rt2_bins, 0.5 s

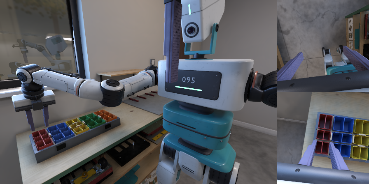R 549 -504 151, 1 -34 -94, -100 1 -1, 40. L 414 150 413, 0 0 -100, 0 -100 0, 128. Base. Camera 612 191 443, -69 -67 -26, -69 72 -2

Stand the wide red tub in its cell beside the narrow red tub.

0 129 165 147 128 128 128 176 128 128 128 128 128 128 0 128 128 128
